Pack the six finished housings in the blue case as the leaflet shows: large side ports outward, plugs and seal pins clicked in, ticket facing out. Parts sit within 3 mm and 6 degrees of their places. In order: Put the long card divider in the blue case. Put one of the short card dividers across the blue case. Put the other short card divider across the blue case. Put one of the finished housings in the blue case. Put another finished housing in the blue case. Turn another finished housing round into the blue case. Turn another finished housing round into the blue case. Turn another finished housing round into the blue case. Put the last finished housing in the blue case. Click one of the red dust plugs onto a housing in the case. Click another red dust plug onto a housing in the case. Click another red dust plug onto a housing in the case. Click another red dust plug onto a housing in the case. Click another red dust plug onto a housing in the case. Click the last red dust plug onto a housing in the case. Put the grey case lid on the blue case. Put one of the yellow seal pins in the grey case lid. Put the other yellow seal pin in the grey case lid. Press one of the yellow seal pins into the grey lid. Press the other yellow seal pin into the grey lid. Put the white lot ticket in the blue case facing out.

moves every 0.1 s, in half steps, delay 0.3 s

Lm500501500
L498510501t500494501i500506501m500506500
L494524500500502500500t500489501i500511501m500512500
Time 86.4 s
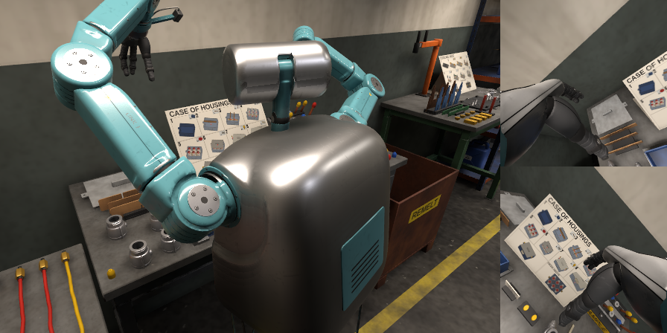C528 R521574522500600500428500569096t515488623i521606624m504606625e599567512 L426543470500600500572500431096t515512623i521394624m504394625e428529390

L486548502500504500500t500489501i500512501m500512500
L477572503500506500500t500487500i500512500m500512500
L471594503500506500500t500488500i500511500m500512500
L469606504500506500500t500488500i500511500m500512500e454548478
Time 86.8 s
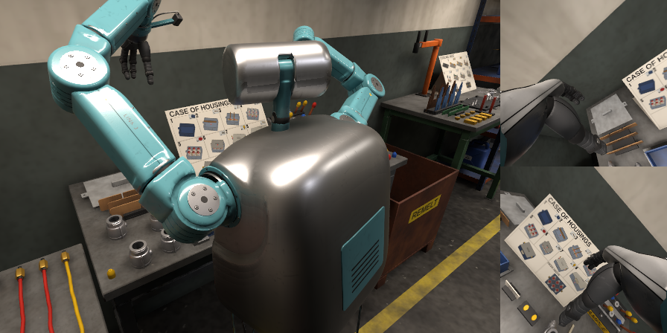C528 R521574522500600500428500569096t515488623i521606624m504606625e599567512 L425548470500600500571500430083t515503624i521405626m504404625e425532389

L469610504500508500500t500487500i500511500m500512500e457552479
L469610504500508500500t500488500i500512500m500512500e459556480
L469612504499508498500t500490500i500512500m500512500e464556480
L469612504499508498500t500491500i500512500m500512500
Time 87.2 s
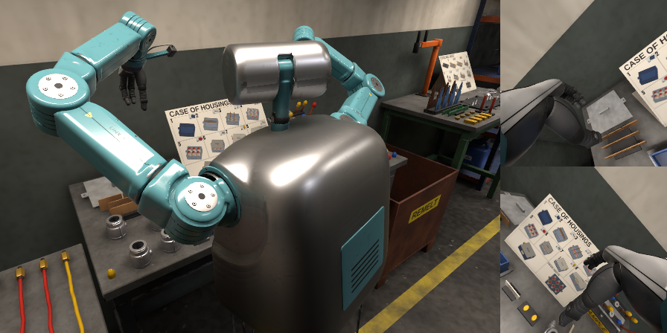C528 R521574522500600500428500569096t515488623i521606624m504606625e599567512 L419566471499600500568500427059t515491624i521416626m504416625e418539386

L468614502500508500500t500491500i500511500m500511500
L468612502500508500500t500490500i500506500m500505500
L469612504500508500500t500501500m500501500e479558491
L469612504500508500500t501490497i500509497m500505498e484552493
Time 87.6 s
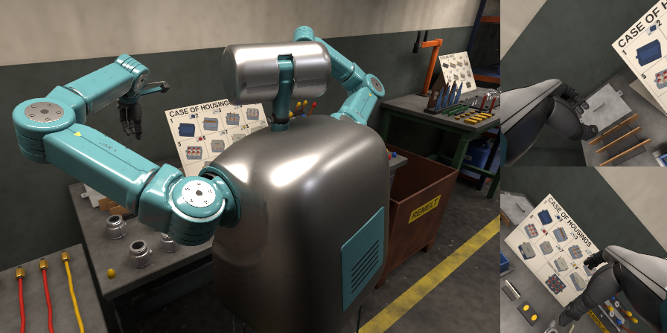C528 R521574522500600500428500569096t515488623i521606624m504606625e599567512 L413590471500600500563500423033t515478624i521431626m504431625e410551382

L472608505502506499500t500498500i500502500m500502500e487552495
L475598502502506499500t500492498i500505499m500502499e490550497
L483582500t501486496i499508498m500504499e493542499
L490556502501502502500t499501501i500498501m500500501
